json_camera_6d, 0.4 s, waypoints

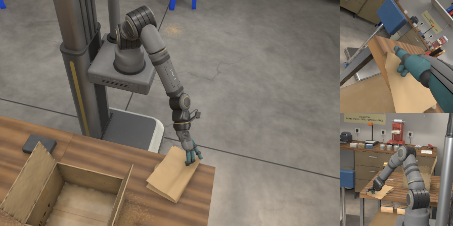R 61 169 1155, -8 75 65, 25 65 -72, 0, tips 54 80 67, 19 68 88, 4 71 93. Camera 998, 9 -62 -78
{"arm": {"position": [0.061, 0.169, 1.155], "rotation": [0.966, -0.108, 0.236, 0.249, 0.650, -0.718], "gripper": 0.000, "thumb": [0.054, 0.080, 0.067], "index": [0.019, 0.068, 0.088], "middle": [0.004, 0.071, 0.093]}}

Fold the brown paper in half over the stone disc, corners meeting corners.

{"arm": {"position": [0.105, 0.182, 1.155], "rotation": [0.986, -0.013, 0.163, 0.130, 0.669, -0.731], "gripper": 0.000, "thumb": [0.054, 0.080, 0.066], "index": [0.019, 0.068, 0.089], "middle": [0.005, 0.074, 0.096]}}
